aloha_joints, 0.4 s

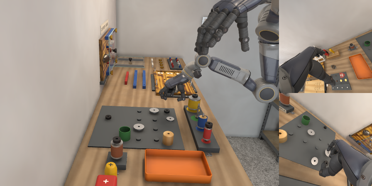R joints 21 -2 3 111 3 -72 -4, 420 -339 99, 0 0 -100, 94 -35 0, 29, tips 16 16 107, 16 77 108, 6 43 74, -10 40 66, -21 39 60. L joints -59 92 53 97 -74 -97 -33, 505 106 460, 0 0 -100, -100 0 0, 96, tips 15 12 123, 21 -106 124, 4 -106 125, -13 -107 122, -28 -104 102. Torso joints 735. Base. Camera 821 569 574, -24 -88 -41, -97 24 4
[-1.024, 1.613, 0.917, 1.692, -1.300, -1.689, -0.570, 1.00, 0.015, 0.012, 0.123, 0.021, -0.106, 0.124, 0.004, -0.106, 0.125, -0.013, -0.107, 0.122, -0.028, -0.104, 0.102, 0.369, -0.028, 0.057, 1.930, 0.047, -1.254, -0.065, 0.30, 0.016, 0.016, 0.107, 0.016, 0.077, 0.108, 0.006, 0.043, 0.074, -0.010, 0.040, 0.066, -0.021, 0.039, 0.060, 0.735, 0.000, 0.000, 0.000]

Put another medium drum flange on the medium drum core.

[-1.023, 1.613, 0.917, 1.691, -1.300, -1.689, -0.570, 1.00, 0.015, 0.012, 0.123, 0.021, -0.106, 0.124, 0.004, -0.106, 0.125, -0.013, -0.107, 0.122, -0.028, -0.104, 0.102, 0.364, -0.078, 0.055, 1.820, 0.048, -1.095, -0.065, 0.31, 0.016, 0.016, 0.107, 0.016, 0.078, 0.108, 0.006, 0.043, 0.074, -0.010, 0.040, 0.065, -0.021, 0.039, 0.059, 0.735, 0.000, 0.000, 0.000]
